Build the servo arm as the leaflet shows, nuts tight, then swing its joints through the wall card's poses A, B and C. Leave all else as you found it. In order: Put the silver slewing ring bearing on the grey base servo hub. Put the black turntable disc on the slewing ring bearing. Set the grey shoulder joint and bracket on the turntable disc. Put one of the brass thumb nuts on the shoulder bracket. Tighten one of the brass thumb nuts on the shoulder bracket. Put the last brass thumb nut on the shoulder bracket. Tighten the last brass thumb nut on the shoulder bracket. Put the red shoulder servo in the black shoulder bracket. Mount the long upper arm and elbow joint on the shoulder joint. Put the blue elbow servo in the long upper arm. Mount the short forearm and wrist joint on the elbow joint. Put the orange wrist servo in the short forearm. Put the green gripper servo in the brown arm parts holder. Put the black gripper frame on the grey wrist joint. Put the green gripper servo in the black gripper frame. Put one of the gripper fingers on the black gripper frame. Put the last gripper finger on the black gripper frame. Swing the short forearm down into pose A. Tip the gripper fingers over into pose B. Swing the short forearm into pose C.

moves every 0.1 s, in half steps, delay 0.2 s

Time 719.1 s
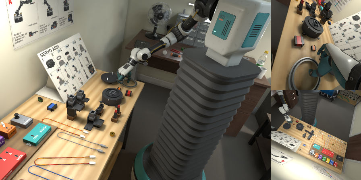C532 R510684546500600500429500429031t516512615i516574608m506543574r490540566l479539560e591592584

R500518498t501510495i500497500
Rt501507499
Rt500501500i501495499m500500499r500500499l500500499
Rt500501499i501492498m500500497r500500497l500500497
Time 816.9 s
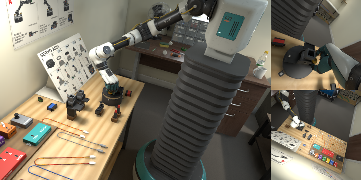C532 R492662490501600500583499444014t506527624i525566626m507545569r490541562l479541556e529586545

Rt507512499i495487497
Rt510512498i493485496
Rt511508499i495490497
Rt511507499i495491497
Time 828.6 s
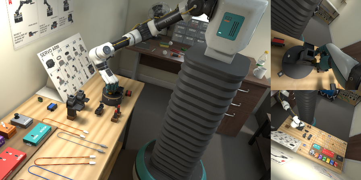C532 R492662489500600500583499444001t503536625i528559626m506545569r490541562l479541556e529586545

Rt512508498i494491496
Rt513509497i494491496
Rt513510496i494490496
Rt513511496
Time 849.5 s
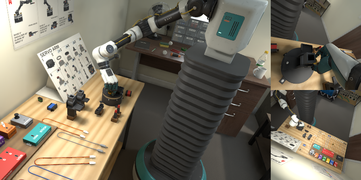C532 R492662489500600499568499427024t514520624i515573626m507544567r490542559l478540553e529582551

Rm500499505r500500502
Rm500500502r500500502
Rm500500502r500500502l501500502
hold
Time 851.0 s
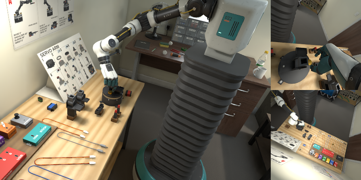C532 R490654486500600500557500418023t515521624i515573626m506543574r490540566l479539559e526575555

R487522452500540500500
R487520450500540502500t500499500
R488518448500540502500
R488518446500540502500i500501500
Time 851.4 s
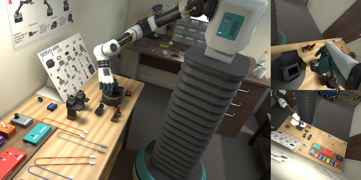C532 R487659477501600500535499406023t515521624i515573626m506543574r490540566l479539559e530584551

R490514446500540500500
R490514446500542500500t500499500
R490510446500542502500
R491508444501540502500t500499500i500501500
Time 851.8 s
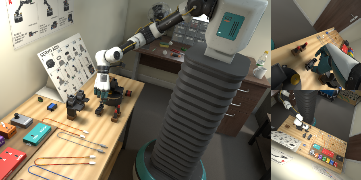C532 R484663466501600499504499400024t515520624i515574626m506544574r490540566l479539559e536594543

R493506445501540502500
R493506445500540502500t500499500
R493506445500540502500
R493506445500540500500
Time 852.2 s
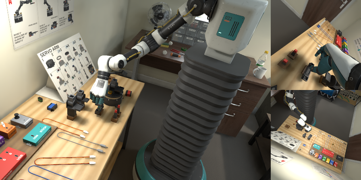C532 R482665456500600500479500402025t515519624i515575626m506544574r490540566l479539559e543602533

R495504443502540500500
R495504443501542502500
R495506441501542502500
R496508446501540502500
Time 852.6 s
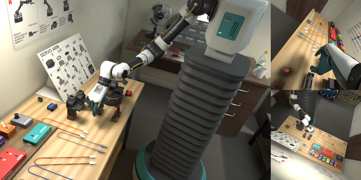C532 R480666445501600500453500412026t515519624i515575626m506544574r490540566l479539559e549607519

R496508446500540500500
R496510446500540500500
R496512448501540502500
R498512450501538502500
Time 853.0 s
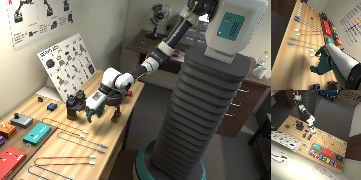C532 R479669432501600500427501432026t515519624i515575626m506544574r490540566l479539559e553608503

R497510460500532502500
R497504470500524502500
R500502484500514500500
hold
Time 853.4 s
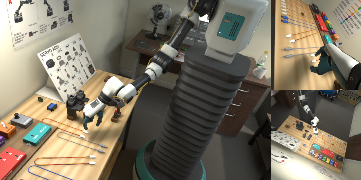C532 R477672424500600500414500448026t515519624i515575626m506544574r490540566l479539559e555605490

hold
hold
hold
hold
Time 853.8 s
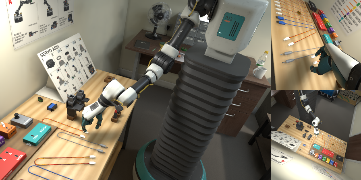C532 R477672423501600500412500452026t515519624i515575626m506544574r490540566l479539559e555604489

R501496502
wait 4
B504501500
B509501500
B516502500
B521503501
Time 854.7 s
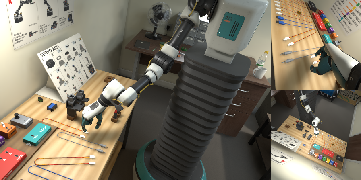C532 R477672422501600500412500452026t515519624i515575626m506544574r490540566l479539559e554604487

B527504501
B532505501
B536506501
B540507501
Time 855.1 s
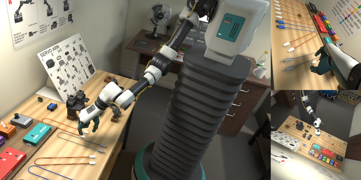C532 R473672413501600500413500452026t515519624i515575626m506544574r490540566l479539559e550604477

B543507501
B546507502
B549507502
B550507501
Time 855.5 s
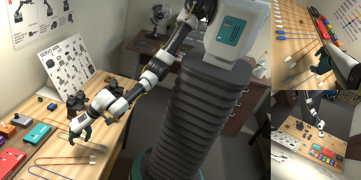C532 R467672396501600500413500451026t515519624i515575626m506544574r490540566l479539559e543604460

B551508501
B550508502
B550508502
B548507501
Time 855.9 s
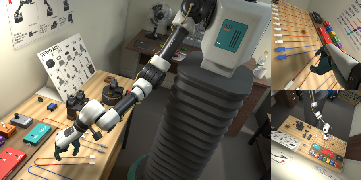C532 R459672376501600500413501451026t515519624i515575626m506544574r490540566l479539559e535604440

B546507501
B544507501
B540506501
B535505501
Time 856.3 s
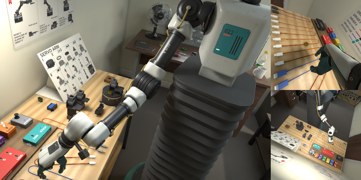C532 R452672356501600500413500451026t515519624i515575626m506544574r490540566l479539559e528604421

R503494503 B530505501
B526504501
B520503501
B515502500
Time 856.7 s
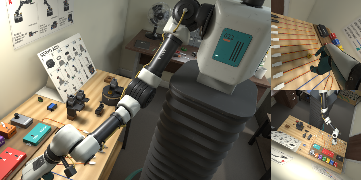C532 R447672342501600500413501450026t515519624i515575626m506544574r490540566l479539559e523604409

B509502500
hold
hold
hold
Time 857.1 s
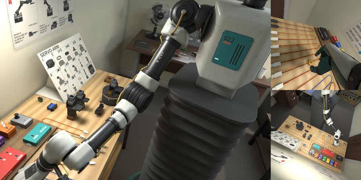C532 R445672337501600500413501450026t515519624i515575626m506544574r490540566l479539559e522604405

hold
hold
R498510501
R495522503
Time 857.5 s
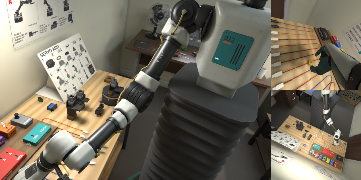C532 R445672337501600500413500450026t515519624i515575626m506544574r490540566l479539559e522604404

R497532505501498502500
R500532502
R501532502
R502524500
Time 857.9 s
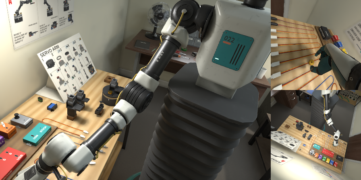C532 R444678338500600501414500449026t515519624i515575626m506544574r490540566l479539559e520603402

R504514501
hold
hold
R501496502t500505500i499495500
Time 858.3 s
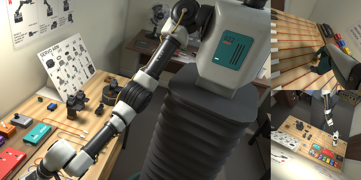C532 R444682337500600500414500449026t515519624i515575626m506544574r490540566l479539559e519601399

hold
Rt500505500i500494500
Rt500504500i500494500
Rt500504500i500493500
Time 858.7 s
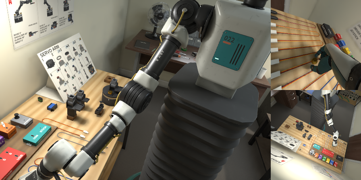C532 R444682338500600500414500449019t515523624i515571626m506543574r490540566l479539559e519601399

Rt500504500i500493500
Rt500504500i501493500
Rt500504500i501493500
Ri501495498
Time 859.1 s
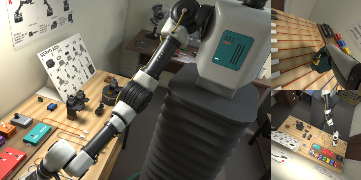C532 R444682338500600500414500449012t515527625i515564626m506543574r490540566l479539559e519601399

Rt501507498i501491497m500500498r500500498l500500498
Rt501512496i502488495m500500497r500500497
Rr500500497l501500497
Rt501513497i502488497m500500497r500500497
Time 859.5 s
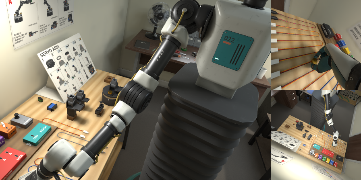C532 R444682338500600501414500449010t515528624i516562625m506544572r490540564l479539558e519601399

Rm500500497r500500497l501500498
Rm500500497r500500497l500500498
hold
Rm500500497r500500497l500500498
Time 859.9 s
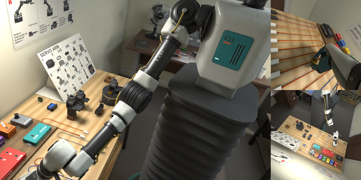C532 R444682338500600500414500449010t515528624i516562626m506544569r490540560l479539555e519601399

hold
R502488500m500500497r500501498l500501498
R502474500
R502458500m500500497r499501499l500501499
R503448503
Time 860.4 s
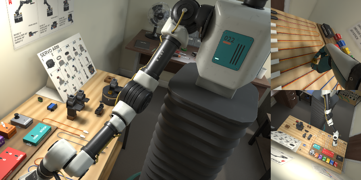C532 R444680338500600501414500449010t515528624i516562626m506544565r491541558l479540552e520602401

R505436512m500501498r499501499l500501499
R512422526500498500500
R519412542500496500500
R525410557500494500500r500502499
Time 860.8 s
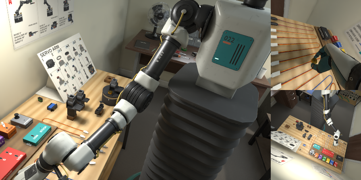C532 R445670339499600500414500449010t515528624i516562626m506545563r490541557l478541552e522606408

R530414573500494498500
R531422584500494498500
R531428586500494498500
R531432586
